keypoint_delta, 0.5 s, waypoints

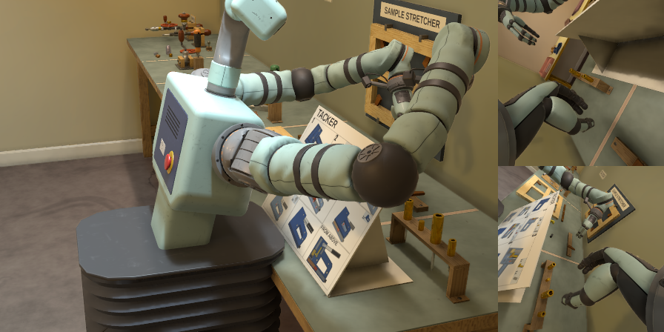R 353 371 1086, 0 100 0, 22 0 97, 52, tips 13 7 105, 17 72 105, 3 72 105. L 373 492 1399, 11 99 -1, -2 1 100, 18, tips 13 -24 104, 18 -55 105, 3 -55 105. Base. Camera 693, 0 37 93, 100 0 0

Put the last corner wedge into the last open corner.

R500500500499501495501501504t500500500i500500500 L550593556479502506485500488t500505500i500495500m500495500 B500500500
